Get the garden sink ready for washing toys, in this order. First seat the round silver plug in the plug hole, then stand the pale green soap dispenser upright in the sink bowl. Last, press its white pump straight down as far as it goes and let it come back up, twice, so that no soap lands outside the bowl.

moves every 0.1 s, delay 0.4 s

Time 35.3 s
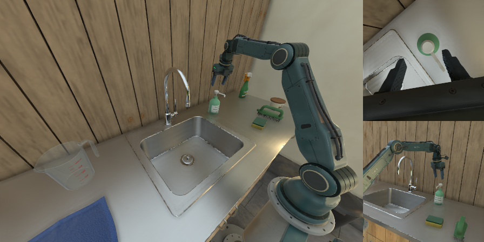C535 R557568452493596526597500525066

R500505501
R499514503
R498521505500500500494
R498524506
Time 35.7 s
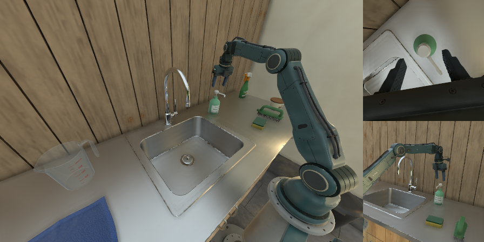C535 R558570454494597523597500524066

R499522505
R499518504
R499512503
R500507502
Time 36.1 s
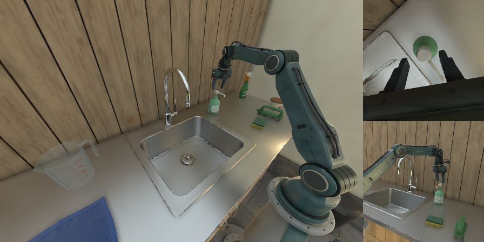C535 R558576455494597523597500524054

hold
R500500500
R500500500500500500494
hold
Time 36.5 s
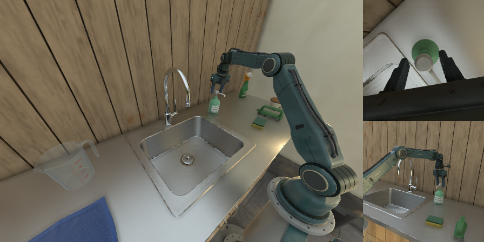C535 R558583457494597523597500524054

R500500500
R500500500500500500494
hold
R500500500500500500494
hold
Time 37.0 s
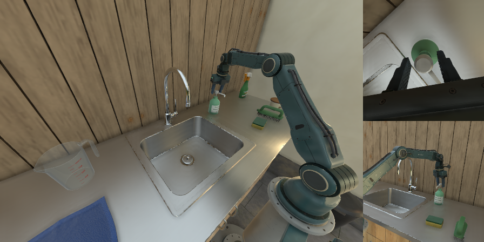C535 R558583457494597523597500524048

R500500500500500500494
hold
R500500500500500500494
hold
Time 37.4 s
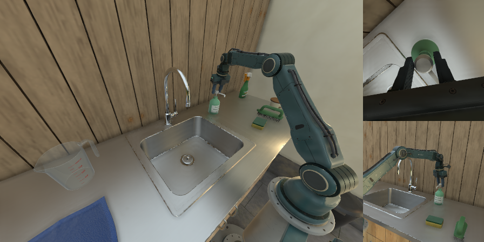C535 R558583457494597523597500524036

R500500500500500500494
hold
hold
R499486494
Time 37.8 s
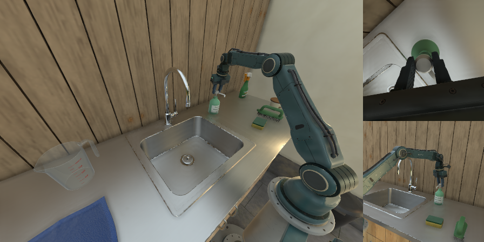C535 R558583457494597523597500524030

R496474487500498500500
R487473473501496501500
R478482460500494500500
R472489452500492500500
R472494452500491500500
R472498451500491500500
R472500451500490500500
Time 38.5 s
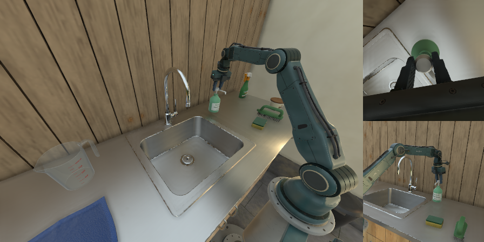C535 R555576451493597523596500527030

R474505451499490500500
R477511452499490500500
R481521454500491500500
R485529457500492500500
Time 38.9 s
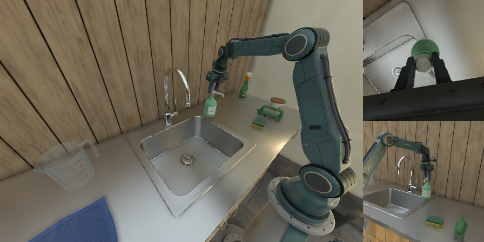C535 R543574430491597523592500538030

R492537464499494500500
R498544470499495500500
R503548477
R507550482
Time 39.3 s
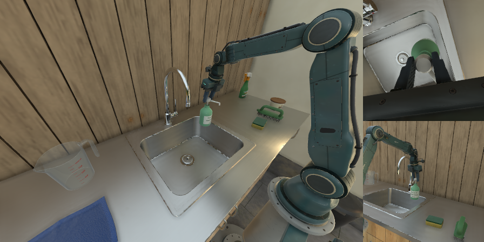C535 R533579410487597521586500552030

R509551488
R508547493
R506542496
R503534498
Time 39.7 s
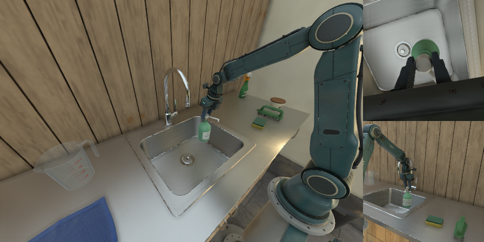C535 R531598396485597520582500558030

R501522499
R501512500
R500505500
hold
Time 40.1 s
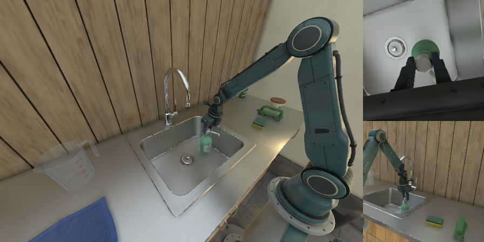C535 R534617393486597520582500558030

hold
hold
R500501500500500500518
hold
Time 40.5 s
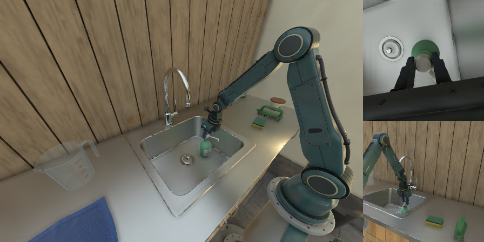C535 R535626392486597520582500557030

hold
R500500500
hold
hold
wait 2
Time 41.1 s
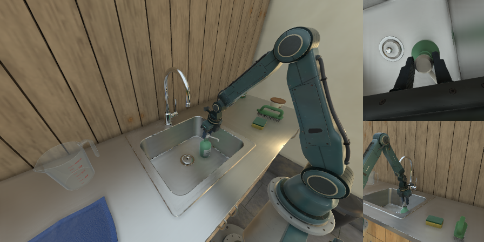C535 R535626392486597520582500557032

R501489498498500498500
R502479497495500496500
R502480498491500494500
R501488499488500492460
R500496499489500492460
R500501499492500494460
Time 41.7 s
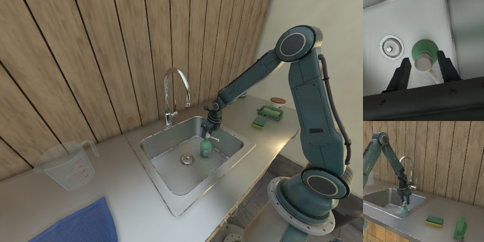C535 R535623392488598518582500557048

R500502500496500497460
R500501500
hold
hold
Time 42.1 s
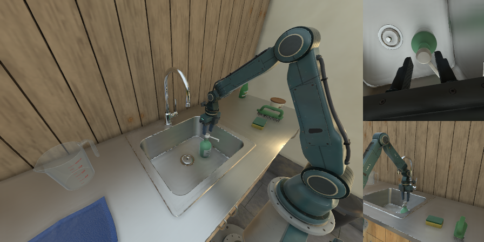C535 R535618391497600504582500557040

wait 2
R501507499
R501514499
R501515499
R500512500
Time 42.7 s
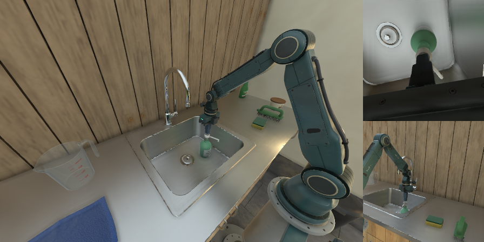C535 R535619391500600500582500557000

R500512500
R500511500
R500510500
R500510500
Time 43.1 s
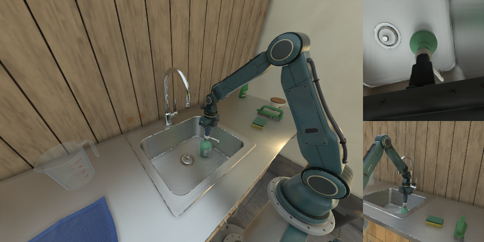C535 R536623391500600501582500557000

R500511500
hold
hold
R500502500
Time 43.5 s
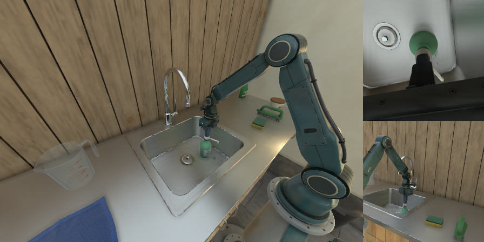C535 R536624391500600500582500557000

R500494500
R500488500
R500487500
R500490500
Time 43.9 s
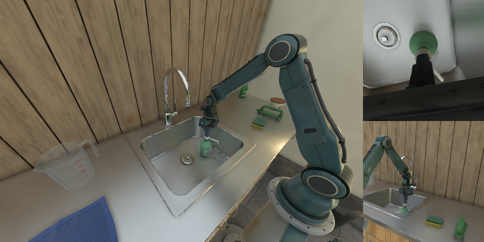C535 R536624391500600500582500557000

R500496500
R500506500
R500514500
R500515499
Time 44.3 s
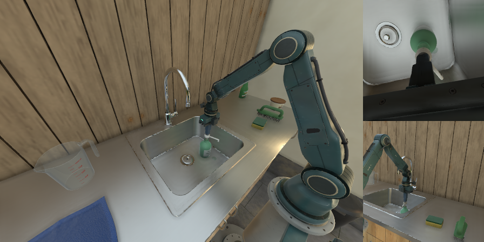C535 R536620391500600500582500557000

R500512500
R500512500
R500511500
R500510500
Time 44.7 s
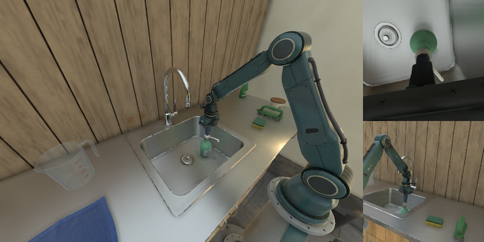C535 R536621391500600500582500557000

R500510500
R500511500
hold
hold
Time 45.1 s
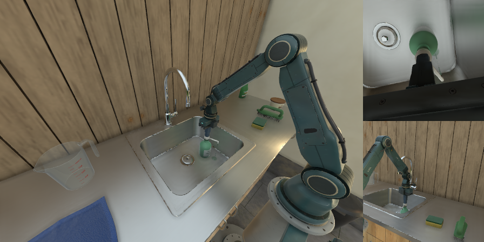C535 R536624391500600501582500557000

hold
R500500500
R500489500500500500510
R501478499500500500507
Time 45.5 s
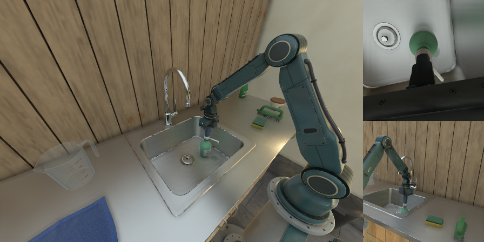C535 R536624391500600500582500557000

R503471498500500500530
R508464496500501500500
R514462493500502500540
R519460490500503500540
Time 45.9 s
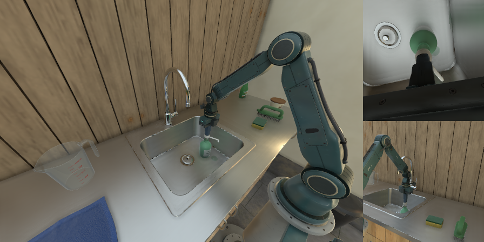C535 R536622391500600500582500557000

R520463490500503500540
R517470492500502500540
R512479494500502500540
R507489496
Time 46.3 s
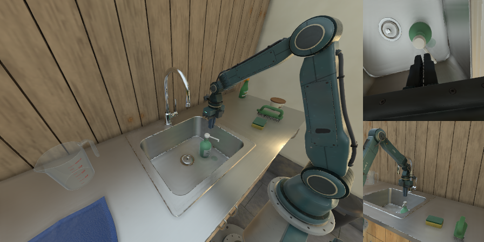C535 R539608389500600500583500556004

hold
R500500500
hold
hold
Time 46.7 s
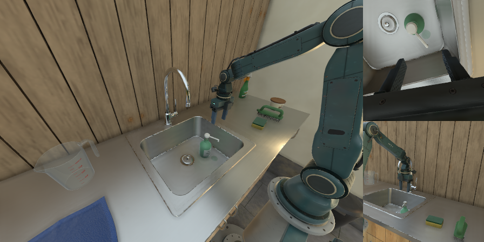C535 R546594386499600501585500553065

hold
hold
hold
hold
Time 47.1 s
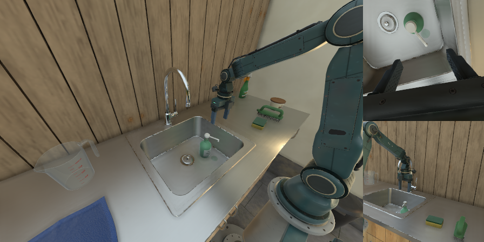C535 R547593385500600500585500553080

hold
hold
hold
hold
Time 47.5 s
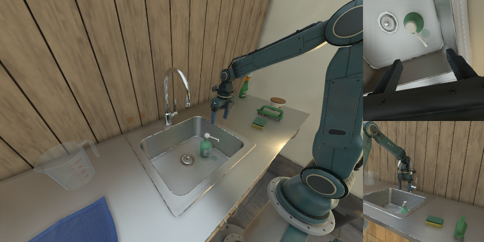C535 R547593385500600500585500553080

hold
hold
hold
hold
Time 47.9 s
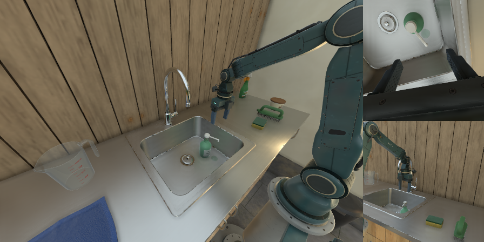C535 R547593385500600500585500553080

hold
hold
hold
hold
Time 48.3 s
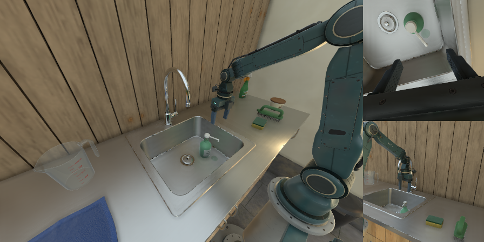C535 R547593385500600500585500553080

done
